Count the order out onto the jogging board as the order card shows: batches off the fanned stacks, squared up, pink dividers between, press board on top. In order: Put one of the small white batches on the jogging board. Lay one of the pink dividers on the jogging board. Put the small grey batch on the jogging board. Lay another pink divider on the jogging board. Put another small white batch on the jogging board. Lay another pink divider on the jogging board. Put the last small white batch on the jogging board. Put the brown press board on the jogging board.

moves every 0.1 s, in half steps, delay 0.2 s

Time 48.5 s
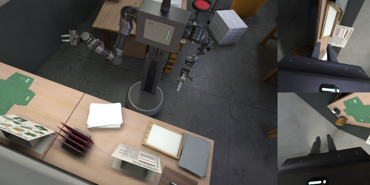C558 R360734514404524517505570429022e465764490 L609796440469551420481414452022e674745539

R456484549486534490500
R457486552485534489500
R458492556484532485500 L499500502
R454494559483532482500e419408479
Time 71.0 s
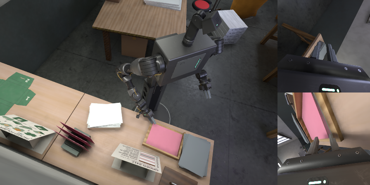C558 R559832376558559444458581541034e486755458 L677797422537550422521414454022e652745538

R488436513
R491452510
R494472505
R497486501
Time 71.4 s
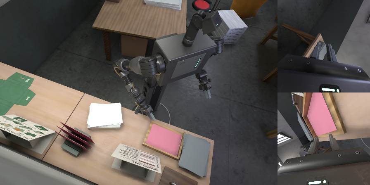C558 R556819379558559444458581541034e481748463 L677797422537550422521413454022e652745538

hold
hold
hold
R497498491502496501488
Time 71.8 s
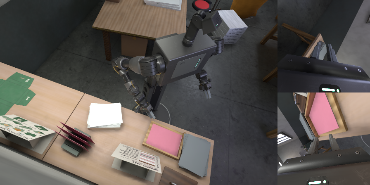C558 R555817379558559444458581541034e480747463 L677797422537550422521414454022e652745538

R492494479505492504500
R483484455509484505500
R473474437513476506500
R468464421514470509500
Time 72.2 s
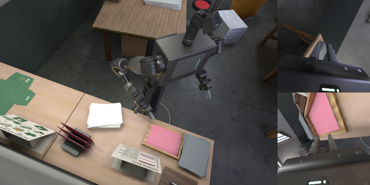C558 R553814374561562451453578541022e474748456 L677797422537550422521413454022e652745538

R468458415517470512500
R473454416517472514500
R477456426516476515500
R481466448510482514500
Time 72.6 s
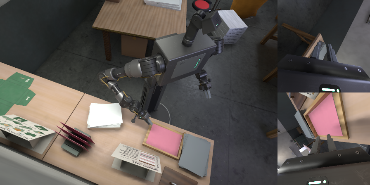C558 R547806357563571471439570539022e454744420 L677796422537550422521414454022e652745538

R485476468507490511500
R493488489
R499496497501498503500
hold
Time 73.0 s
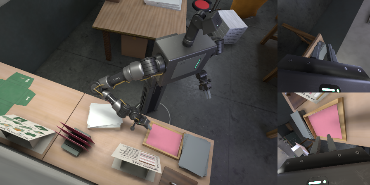C558 R544802351560577478433564538022e449737399 L677797422537550422521414454022e652745538

R501500498
hold
B505500503
B517500513
